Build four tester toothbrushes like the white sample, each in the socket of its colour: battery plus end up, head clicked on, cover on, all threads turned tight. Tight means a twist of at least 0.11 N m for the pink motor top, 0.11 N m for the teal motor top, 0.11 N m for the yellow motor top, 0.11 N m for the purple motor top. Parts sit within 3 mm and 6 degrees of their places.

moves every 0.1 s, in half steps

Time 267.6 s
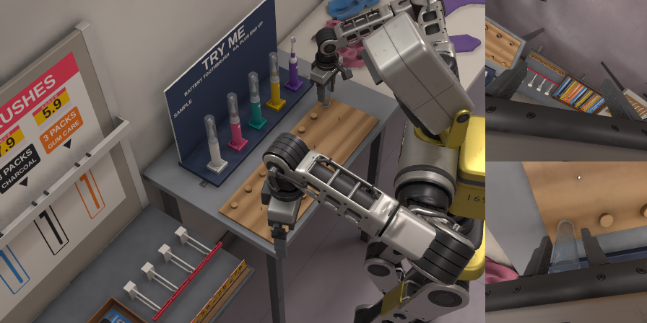C550 R537866609500600500440500420044e605787613 L502761420500600500473500404110e561727383

R500514500
R500504500
hold
R500500500500500500482
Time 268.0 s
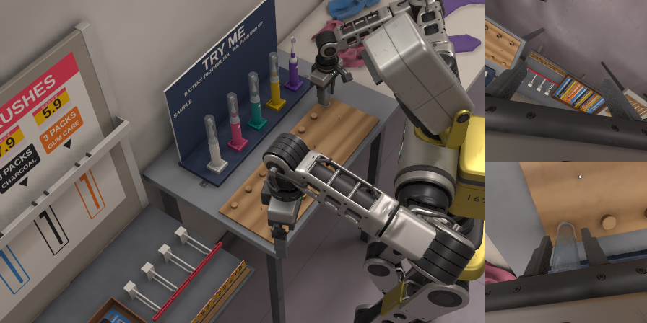C550 R537868609500600500440500420044e605788613 L502761420500600500473500404110e561727383

hold
hold
hold
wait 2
R500490500
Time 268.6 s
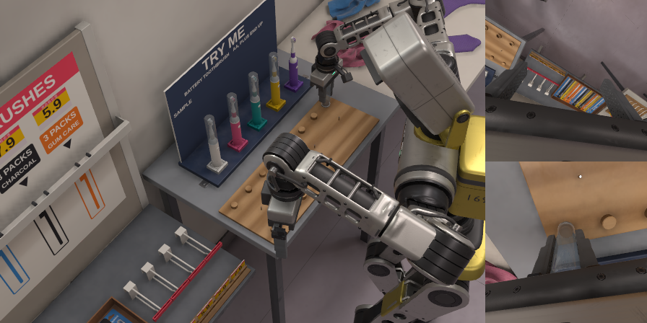C550 R537868609500600500440500420028e605788613 L502761420500600500473500404110e561727383

R500476500
R500454500
R496434502
R487418512
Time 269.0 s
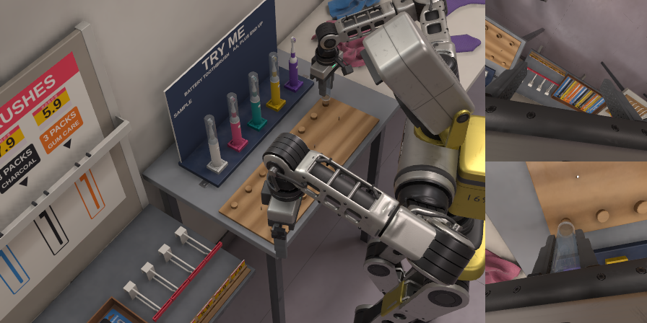C550 R536858610500600500440500420028e607786613 L502761420500600500473500404110e561727383

R477408520
R471406527
R465406531e468484504 Le500500500
R463408534
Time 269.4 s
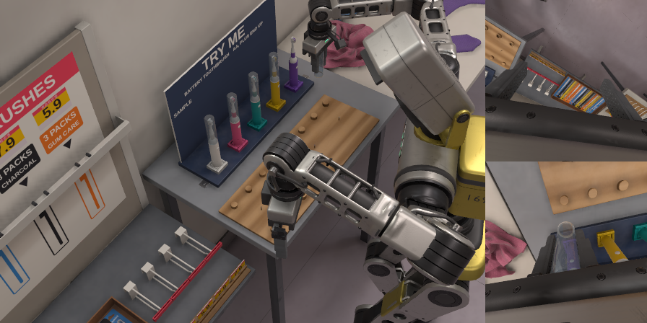C550 R530837615500600500440500420028e603783613 L502761420500600500473500404110e561727383

R460410537
R457416540
R453420541
R453436539
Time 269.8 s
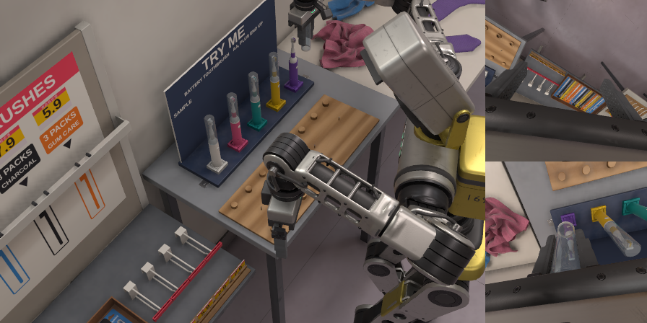C550 R521818624500600499440499420028e590780613 L502761420500600500473500404110e561727383

R455456533
R466478526
R479494518
R489502509
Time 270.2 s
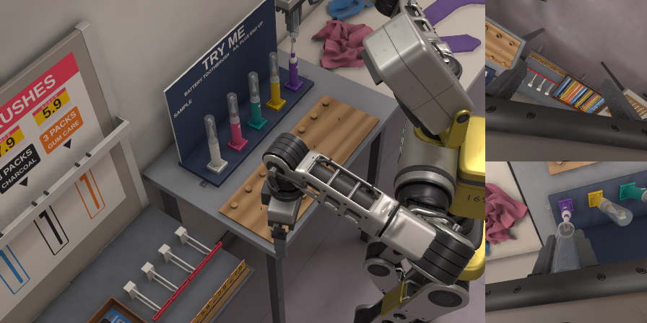C550 R513812630500600499440500420028e580777611 L502761420500600500473500404110e561727383

hold
hold
hold
R500510500
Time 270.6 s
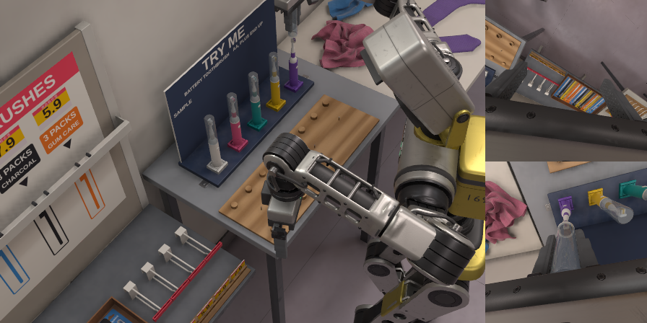C550 R513812630500600500440500420028e580777611 L502761420500600500473500404110e561727383

R502522501
R502538501
R500554500e507510504
R497568500
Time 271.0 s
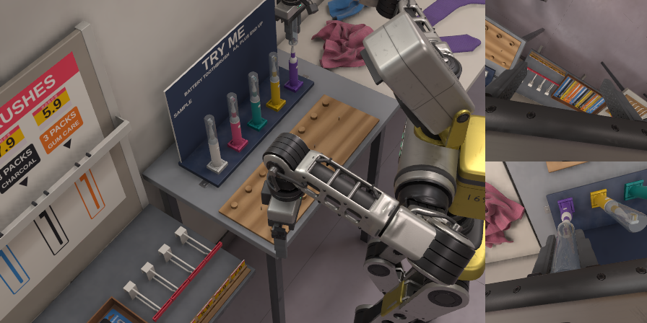C550 R513822630500600500440500420028e581779611 L502761420500600500473500404110e561727383

R497574500
R499566502
R500550503
R500534500
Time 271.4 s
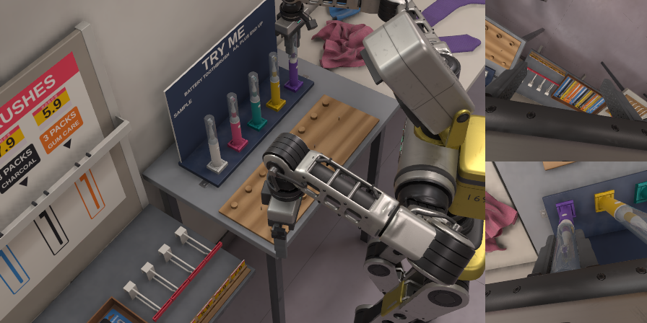C550 R513835630500600500440500420028e582783612 L502761420500600500473500404110e561727383

R500524500
R500516500
R500510500
R501506498
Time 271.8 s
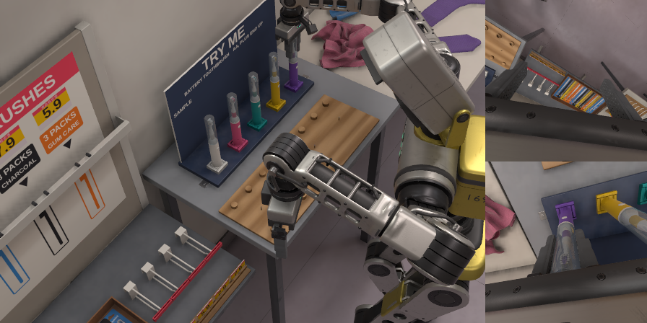C550 R513839630500600500440500420028e582785612 L502761420500600500473500404110e561727383

hold
hold
hold
R500502500500500500516
hold
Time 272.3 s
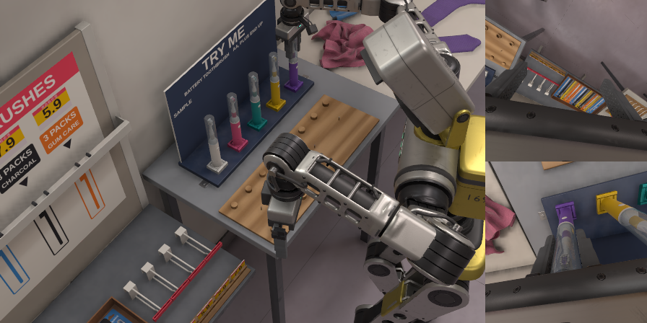C550 R513839630500600500440500420044e583785612 L502761420500600500473500404110e561727383

hold
hold
hold
hold
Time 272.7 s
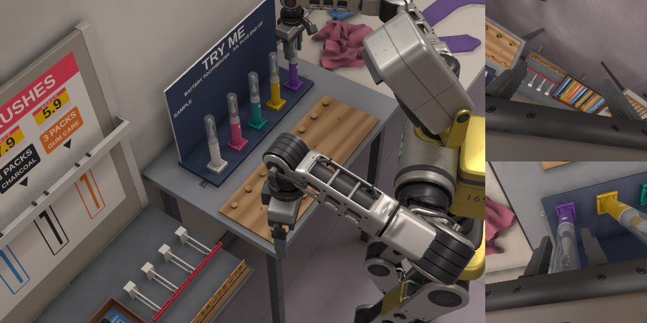C550 R513839630500600500440500420044e583785612 L502761420500600500473500404110e561727383

R505496494500500500511
R515492486
R527484473
R535478457
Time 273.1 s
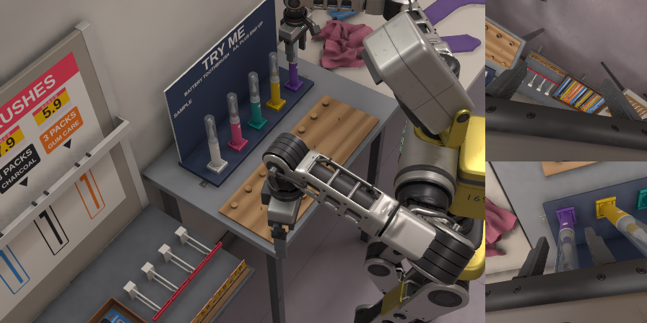C550 R516837627500600500440500420055e587784613 L502761420500600500473500404110e561727383

R541470438
R543464423
R537462415
R532462411
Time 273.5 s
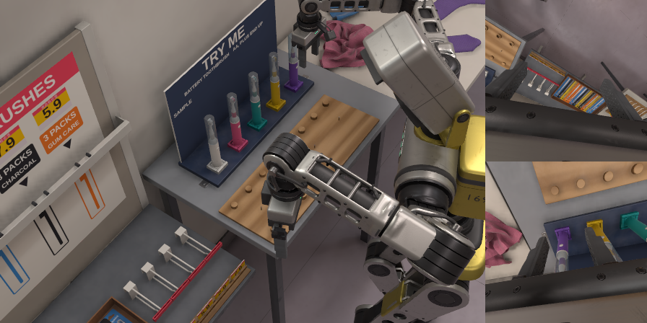C550 R525830611499600501440500420055e597783613 L502761420500600500473500404110e561727383

R526462409
R524462409
R522460408e491486498
R520462411e480486499
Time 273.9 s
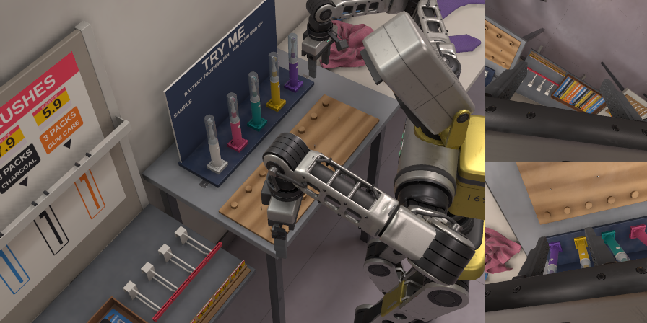C550 R530821591499600501440500420055e598781613 L502761420500600500473500404110e561727383

R516468421e476486497
R511476435
R507484456
R505490473
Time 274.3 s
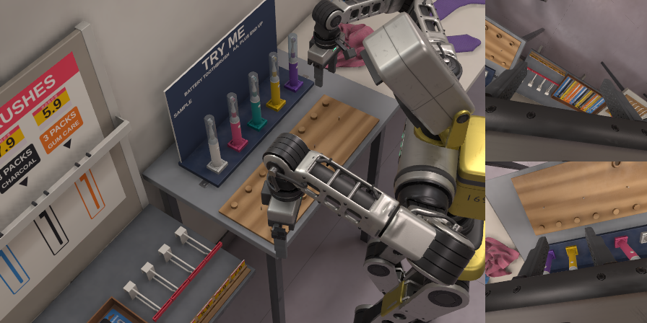C550 R533816577500600501440500420055e593779613 L502761420500600500473500404110e561727383

R502496486
hold
R500500500
hold
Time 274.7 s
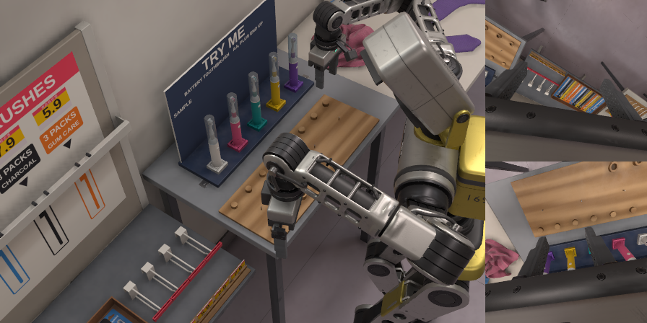C550 R533815575500600500440500420055e592778613 L502761420500600500473500404110e561727383

hold
hold
hold
hold
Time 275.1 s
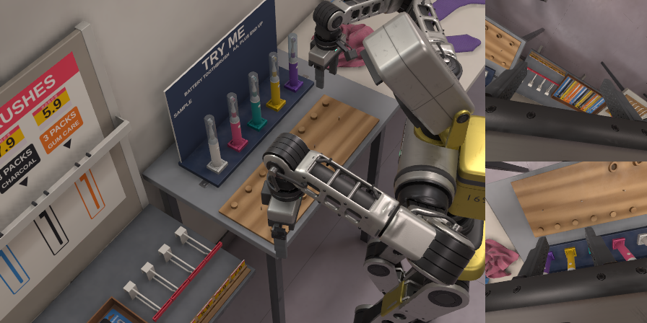C550 R533815575500600500440500420055e592778613 L502761420500600500473500404110e561727383

hold
hold
hold
hold
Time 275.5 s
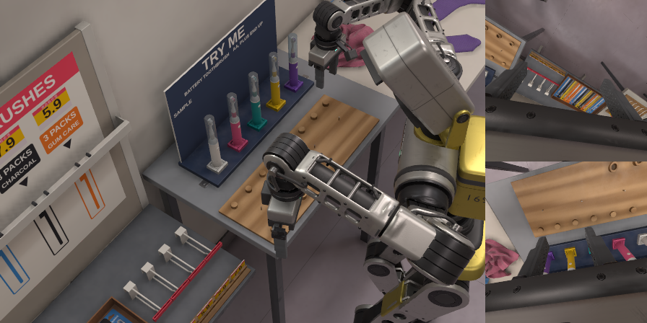C550 R533815575500600500440500420055e592778613 L502761420500600500473500404110e561727383

done
